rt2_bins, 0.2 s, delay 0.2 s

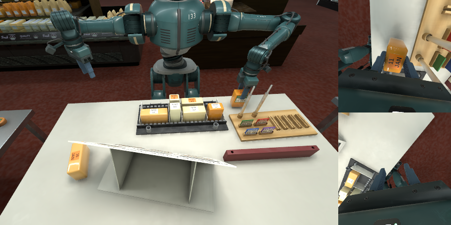R 300 -422 231, 0 1 -100, -66 -75 -1, 49. L 332 312 88, 0 0 -100, 100 -8 0, 45. Base. Camera 917 -82 595, -69 2 -73, 5 100 -2

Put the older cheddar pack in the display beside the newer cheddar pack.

0 128 128 128 128 128 128 142 130 117 140 130 128 71 160 128 128 128
